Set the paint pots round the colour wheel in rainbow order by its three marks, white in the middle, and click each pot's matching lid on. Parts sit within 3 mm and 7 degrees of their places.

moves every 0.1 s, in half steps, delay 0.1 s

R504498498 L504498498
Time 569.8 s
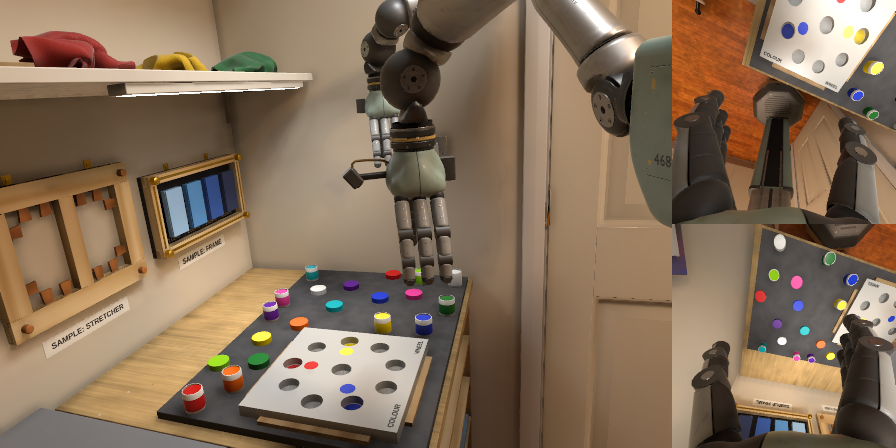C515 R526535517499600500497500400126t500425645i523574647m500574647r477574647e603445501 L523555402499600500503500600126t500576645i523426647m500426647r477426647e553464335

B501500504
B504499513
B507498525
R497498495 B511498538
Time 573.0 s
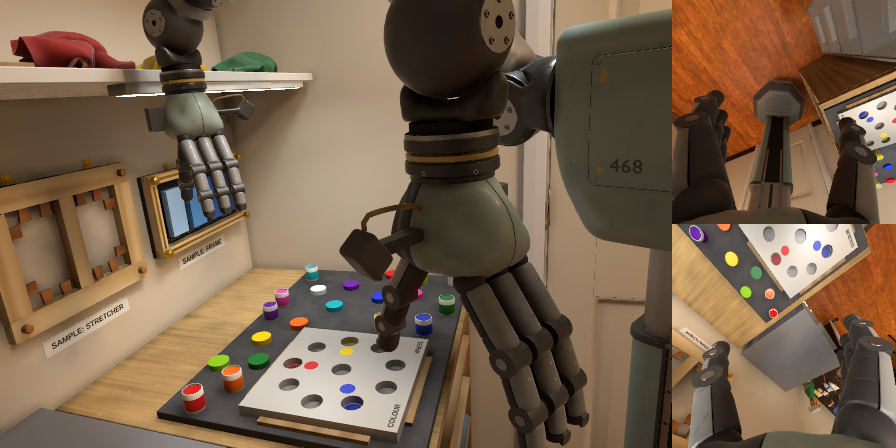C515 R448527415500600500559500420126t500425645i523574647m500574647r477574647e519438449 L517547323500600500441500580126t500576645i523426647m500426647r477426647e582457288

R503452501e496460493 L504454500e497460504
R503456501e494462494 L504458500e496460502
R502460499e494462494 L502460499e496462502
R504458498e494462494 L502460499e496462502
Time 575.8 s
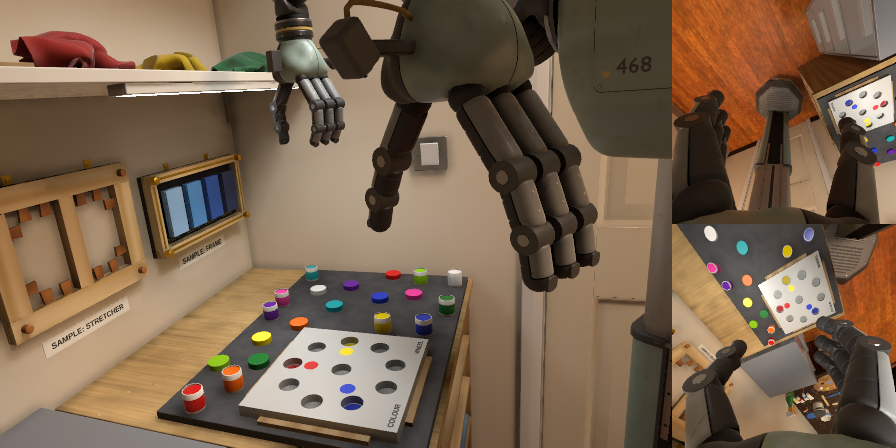C515 R490517447500600500574500432076t500448645i523542646m500542646r477542646e547428494 L517522323500600500441500580126t500576645i523426647m500426647r477426647e581432288

R570570549500490500500t500510500i500495500m500495500r500495500e551530536
R563578545500490500500t500510500i500496500m500496500r500496500e541538534
R555586538502490499500t500504500i500497500m500497500r500497500e523534526
R549594535502490499500t500500499i500499500m500499500r500499500
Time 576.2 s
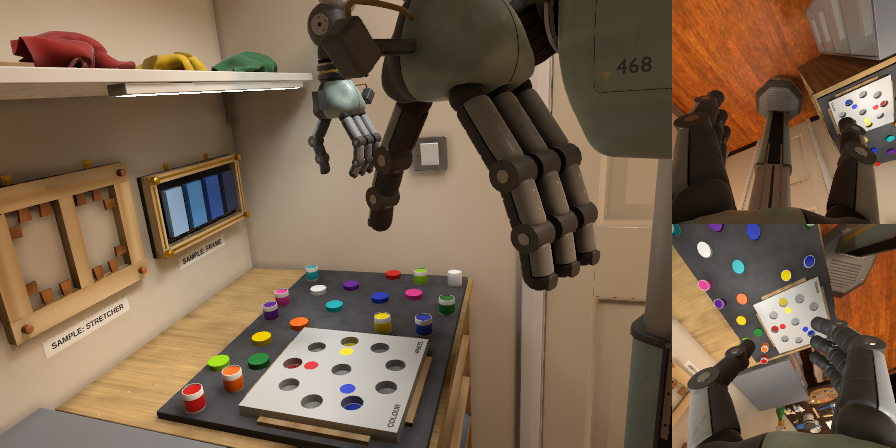C515 R503535457500600500579500439062t500458645i523538646m500538646r477538646e557435502 L517522323500600500441500580126t500576645i523426647m500426647r477426647e581432288

R541598530500492500500t500502500
R536600524500492500500t500505500i500498500m500498500r500498500
R531604520501490502500t500513499i500494500m500494500r500494500
R526606515501490502500t500502500i500500501m500500501r500500501
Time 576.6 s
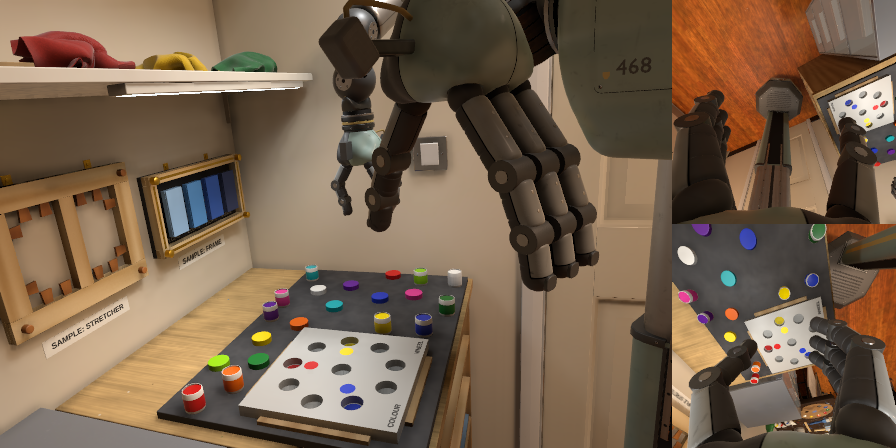C515 R510558463500600500583500444056t500462645i523536646m500536646r477536646e554442505 L517522323500600500440500580126t500576645i523426647m500426647r477426647e581432288

R520604512500492500500i500502500m500502500r500502500e440538503
R516608509500490500500i500503500m500503500r500503500e432546501
R510598506500490500500e439554501
R508584502500492500500
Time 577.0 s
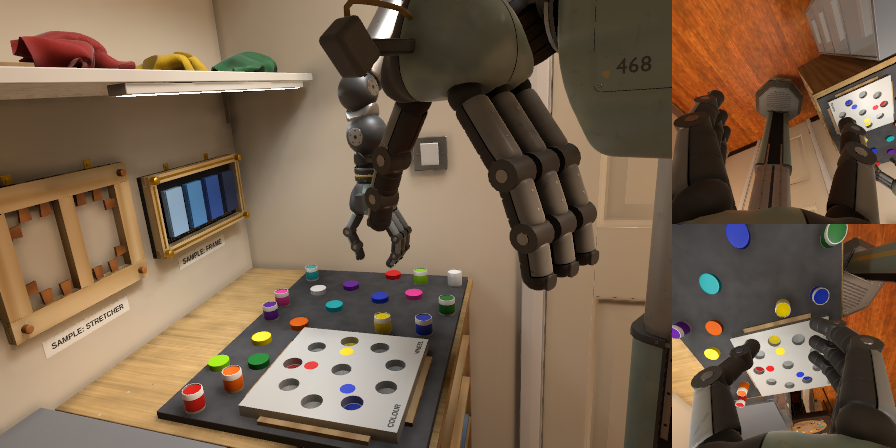C515 R513581465500600500587500451058t500462645i523537647m500537647r477537647e541452506 L516522323500600500441500580126t500576645i523426647m500426647r477426647e581432288

R507562501501492502500
R504534500501490502500
R504514500
hold
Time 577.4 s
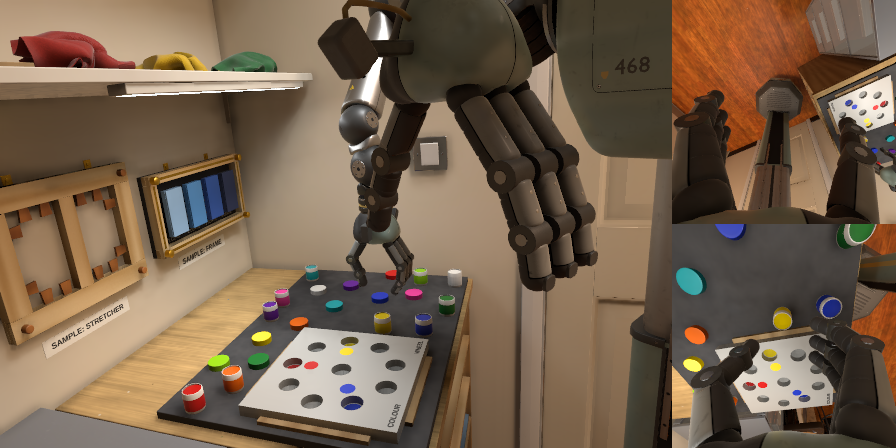C515 R514591465500600500590500456058t500461645i523538647m500538647r477538647e535458505 L517522323500600500441500580126t500576645i523426647m500426647r477426647e581432288

hold
hold
R502498499
hold
R504496498
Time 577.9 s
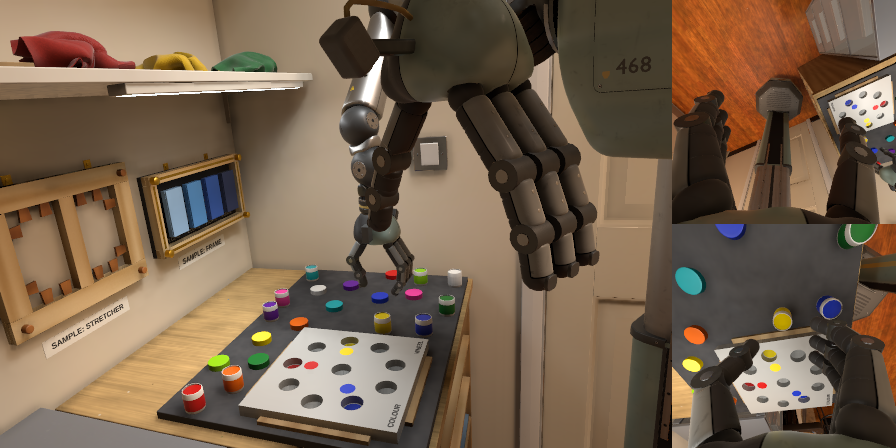C515 R514591465500600500590500456058t500461645i523538647m500538647r477538647e535458505 L517522323500600500441500580126t500576645i523426647m500426647r477426647e581432288

hold
hold
hold
R503504501
R503512501
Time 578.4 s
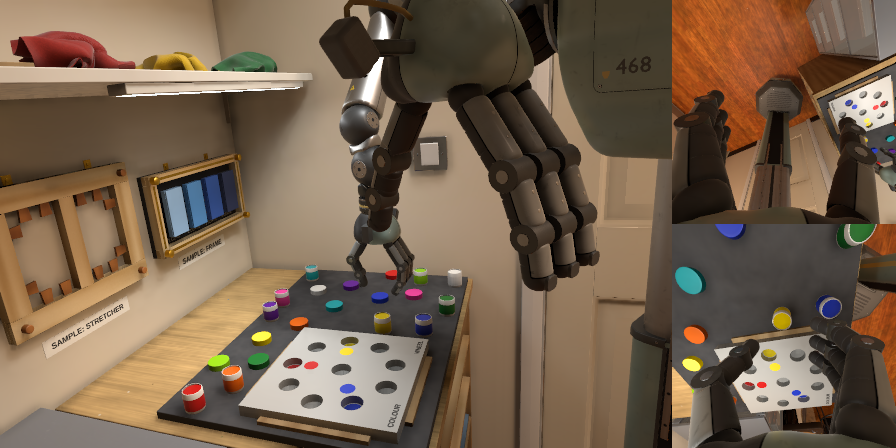C515 R514591465500600500590500456058t500461645i523538647m500538647r477538647e535458505 L517522323500600500441500580126t500576645i523426647m500426647r477426647e581432288

R503524501500498500500
R501534502500494500500
R501538502498492501500
R503536501500494500500
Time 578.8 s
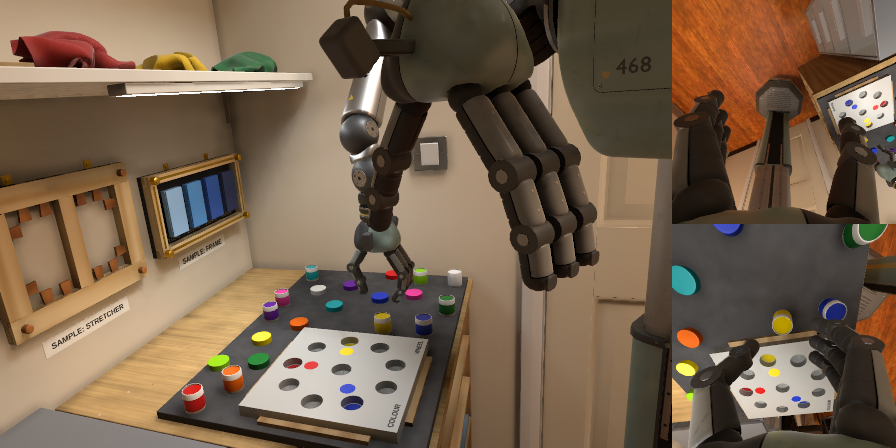C515 R513597466500600500591500459058t500461645i523538647m500538647r477538647e530463504 L517522323500600500441500580126t500576645i523426647m500426647r477426647e581432288

R503526501 L504498500
R503514501
R503506501
hold
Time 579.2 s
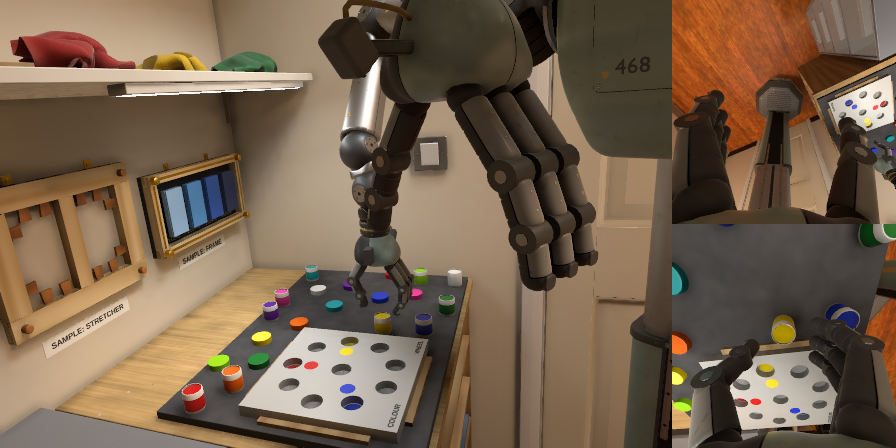C515 R513603466500600500592500460058t500461645i523538647m500538647r477538647e528466503 L517522323500600500441500580126t500576645i523426647m500426647r477426647e581432288

R504498498
hold
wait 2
R502510499t500504500i500496500m500496500r500496500
R502524499t500507500i500493500m500493500r500493500
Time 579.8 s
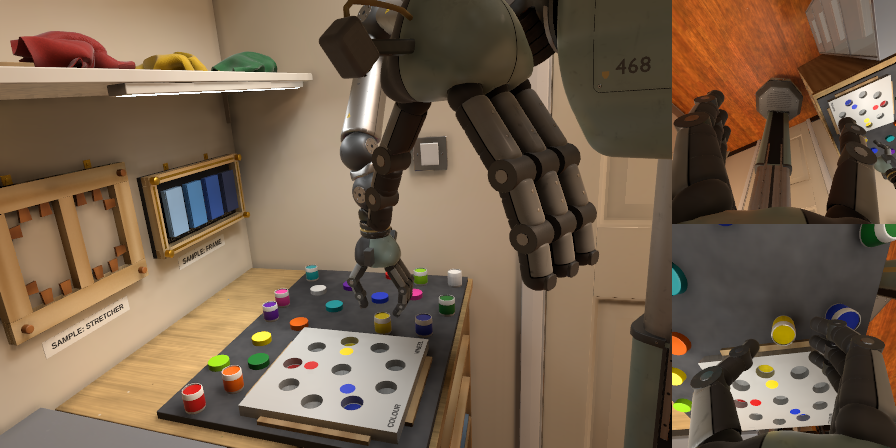C515 R513603466500600500592500460058t500461645i523538647m500538647r477538647e527467503 L517522323500600500441500580126t500576645i523426647m500426647r477426647e581432288

R502528499t500510500i500490500m500490500r500490500
R503524501t500512500i500489500m500489500r500489500
R503518501t500502500i500499500m500499500r500499500
R503510501t500506499i500497499m500497499r500497499
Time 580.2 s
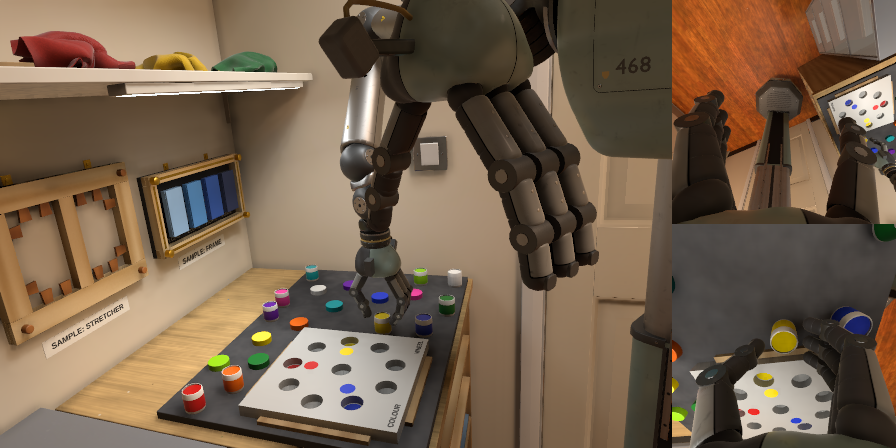C515 R513609466500600500592500460038t500471645i523527647m500527647r477527647e524471502 L517522323500600500441500580126t500576645i523426647m500426647r477426647e581432288

R504504498t500502500i500497500m500497500r500497500
Rt500505500i500495500m500495500r500495500
R503500501i500495500m500495500r500495500
Rt500505499i500498499m500498499r500498499
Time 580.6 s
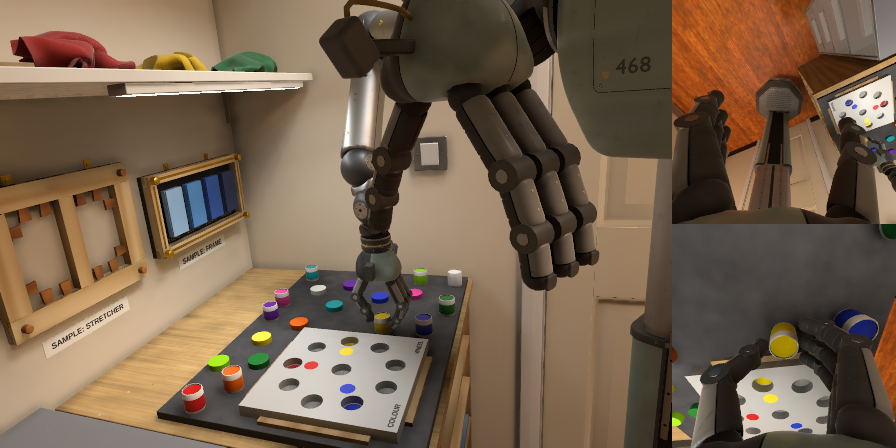C515 R513610466500600500592500460032t500474645i523524647m500524647r477524647e524472502 L517522323500600500441500580126t500576645i523426647m500426647r477426647e581432288

Rt500509498i500497499m500496499r500497499
Rt500511497i500496499m500494499r500496499
R502494499t500509497i500497499m500494498r500497499
R501486497i500497500m500491498r500497500
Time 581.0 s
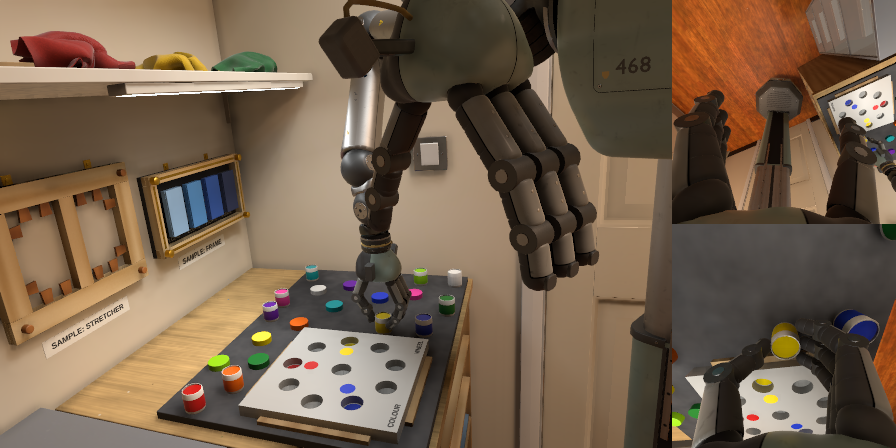C515 R513610466500600500592500460029t500478644i523520646m500526647r477520646e524472502 L517522323500600500441500580126t500576645i523426647m500426647r477426647e581432288

R496470493t500505499m500492498
R487458484500498500500t500503499
R463452465t500502500i500501500m500493499r500501500
R445456448500496500500t500502500m500494499
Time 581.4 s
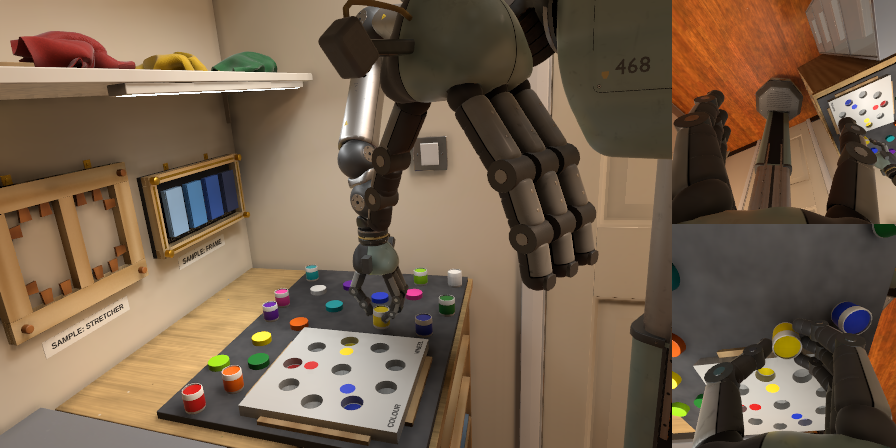C515 R510604463500600500592500461029t500479644i523518646m500526647r477518646e526468502 L517522323500600500441500580126t500576645i523426647m500426647r477426647e581432288

R437468443500496500500t500501500i500502500r500502500
R442484447500496500500t500501500i500502501m500495499r500502501
R460500465t500501500i500502501r500502501
R482510483t500501500m500496499
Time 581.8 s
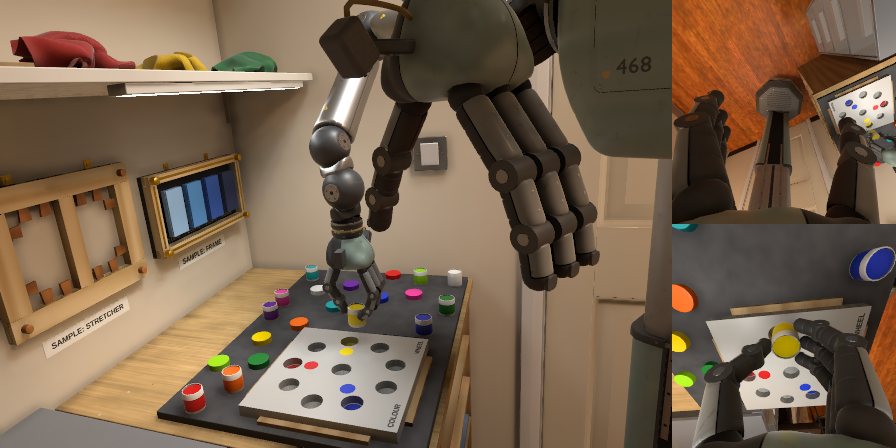C515 R497598452500600500593500463030t500477645i523520646m500525647r477520646e520474500 L516522323500600500440500580126t500576645i523426647m500426647r477426647e581432288

R496508493t500501500
Ri500501500r500501500
hold
Rt500501499
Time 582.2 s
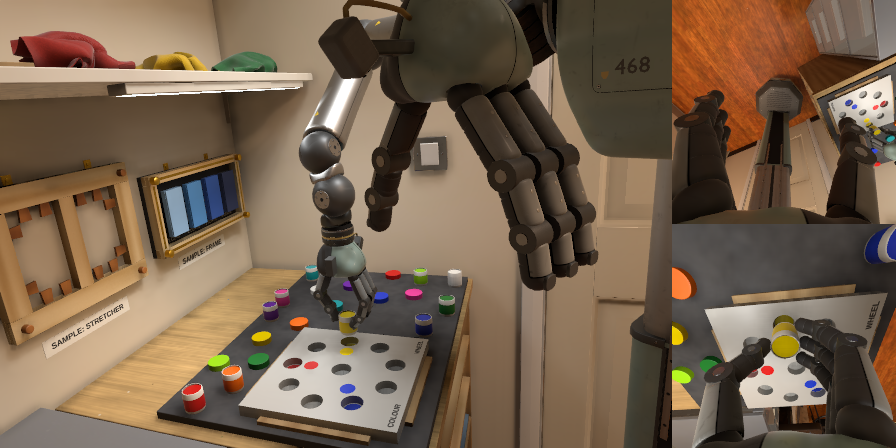C515 R495600450500600500593500463031t500476645i523521647m500525647r477521647e519476499 L517522323500600500441500580126t500576645i523426647m500426647r477426647e581432288

hold
hold
R502514499504500516500t500502499m500496499
R504526498509500529500t500504499i500499500m500495499r500499500
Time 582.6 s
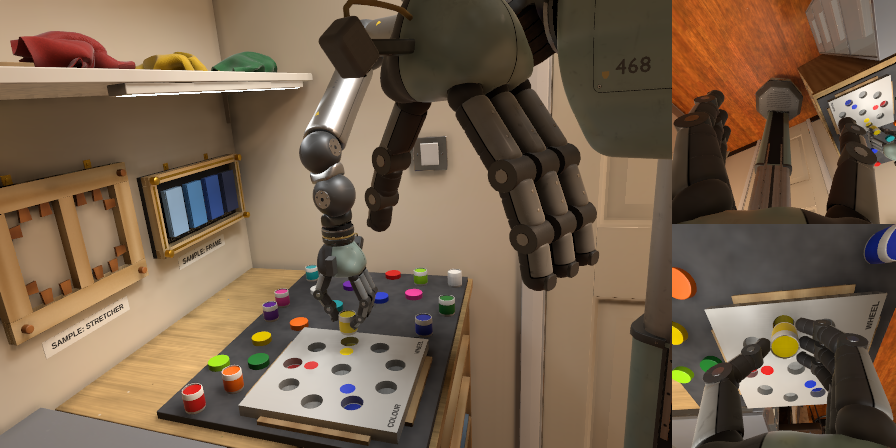C515 R495600450498600500593502463031t500476645i523522647m500525647r477522647e519476499 L517522323500600500440500580126t500576645i523426647m500426647r477426647e581432288

R508524498508500527500t500505499i500498500r500498500
R510514497505500518500m500494499
R512508498501500506500
R510506497498500496500m500495499
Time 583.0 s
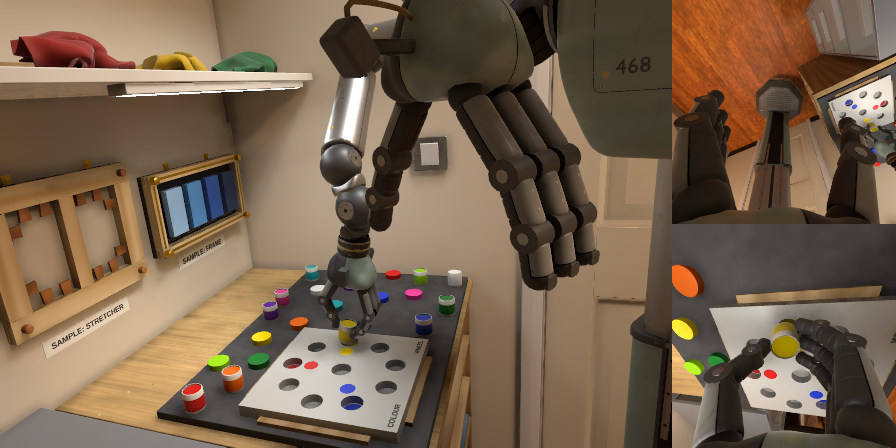C515 R496605450482598505591519464030t500477645i523520647m500525647r477520647e518479498 L517522323500600500441500580126t500576645i523426647m500426647r477426647e581432288

R502506499495500487500t500502500i500501500m500496499r500501500
R495508503494500481500
R493512504493500479500t500501500
R495512503495500482500
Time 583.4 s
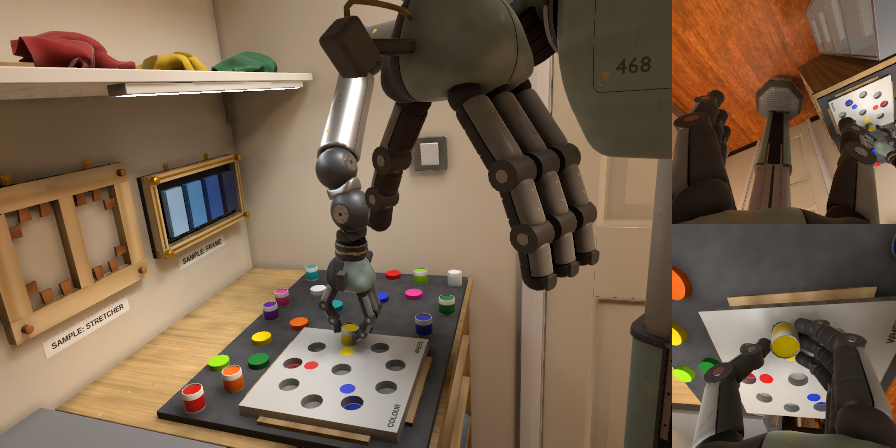C515 R496608450493600502593507463030t500476645i523521647m500525647r477521647e517480497 L517522323500600500441500580126t500576645i523426647m500426647r477426647e581432288

R498506501497500490500i500501500m500497499r500501500
hold
hold
Rt500501500m500498500
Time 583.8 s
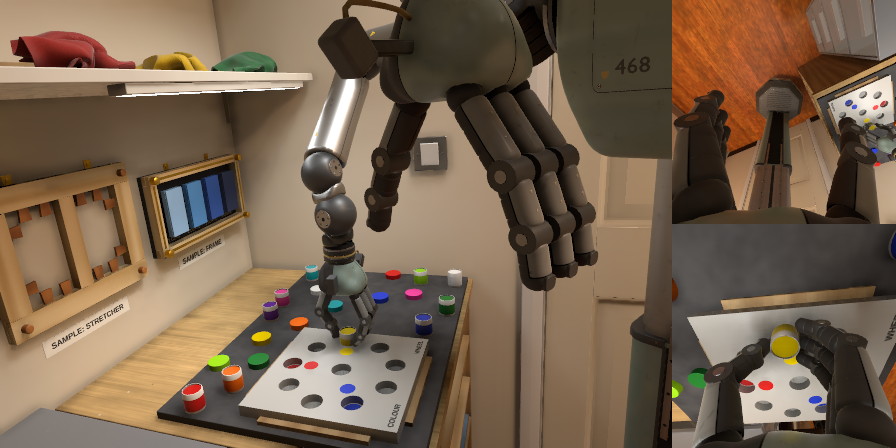C515 R495609450500600500593500463030t500476645i523522647m500525647r477522647e516481497 L517522323500600500441500580126t500576645i523426647m500426647r477426647e581432288

Rm500499500
Rt500499500m500501500
R503498501i500501500r500501500
Rt500499500m500501500
Rt500498500i500502500m500501500r500502500
R502492499t500497500i500504500m500503500r500504500
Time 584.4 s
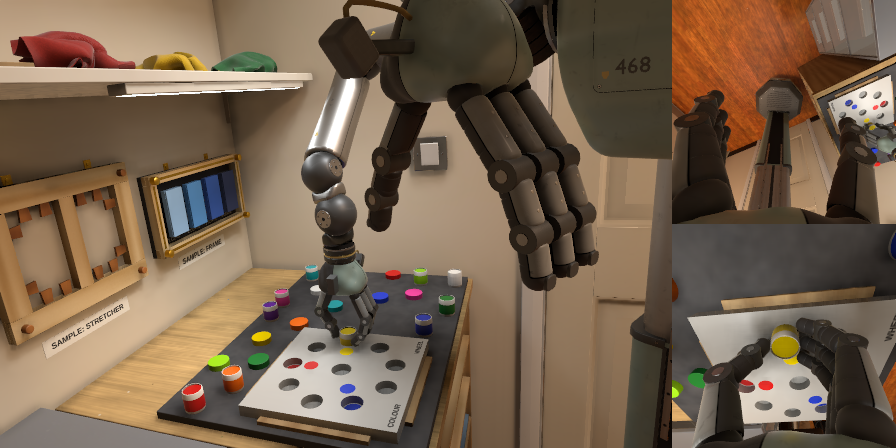C515 R495609451499600500593500463033t500475645i523523647m500526647r477523647e516481497 L517522323500600500441500580126t500576645i523426647m500426647r477426647e581432288

R503484501t500493500i500507500m500506500r500507500
R498472508t500491500i500510500m500509500r500510500
R488462520t500489500i500511500m500511500r500511500
R472462545i500509500r500509500
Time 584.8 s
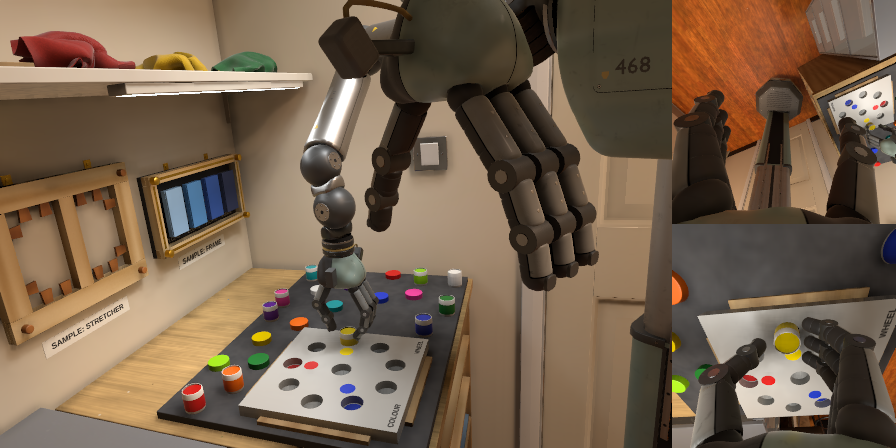C515 R493604453499600500593500463050t500467646i523532647m500535647r477532647e518477499 L517522323500600500441500580126t500576645i523426647m500426647r477426647e581432288

R457468571m500504500e528474519
R449478582m500500499
R443486588i500501500r500501500
R446494589m500499500
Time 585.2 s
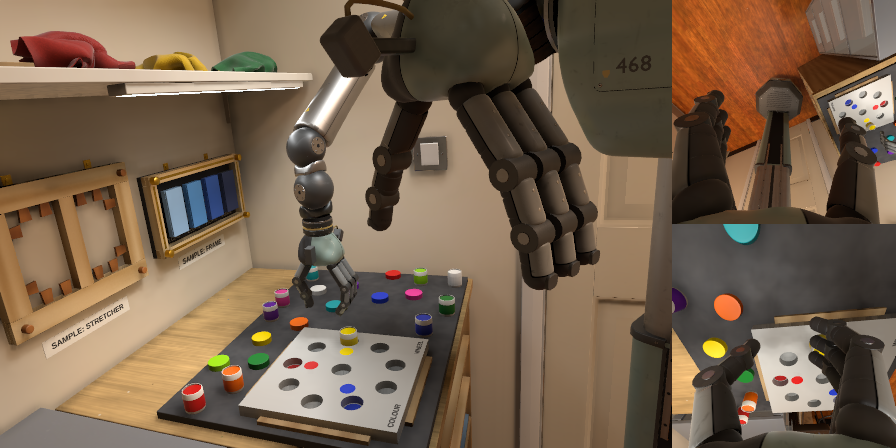C515 R482599470500600499593500463058t500462645i523537647m500538646r477537647e523472502 L517522323500600500441500580126t500576645i523426647m500426647r477426647e581432288

R444494590502498499500t500499499
R445494587
R445494587
R446494589
